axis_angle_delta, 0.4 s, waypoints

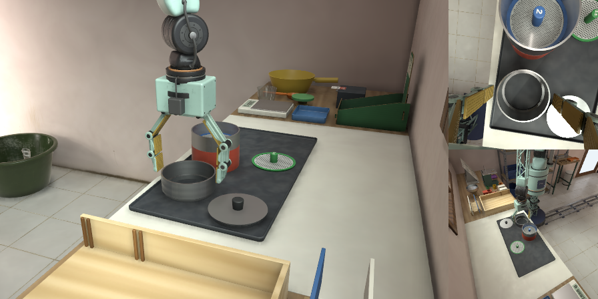R 528 -475 45, 0 0 -100, 0 -100 0, 158. Base. Camera -283 -877 487, 86 33 -39, 36 -93 1

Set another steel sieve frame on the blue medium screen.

position: 0.0 0.0 -1.6; rotation: -0.66 -0.75 0.01 0.2; gripper: 12.0
base: 0.0 0.0 0.0
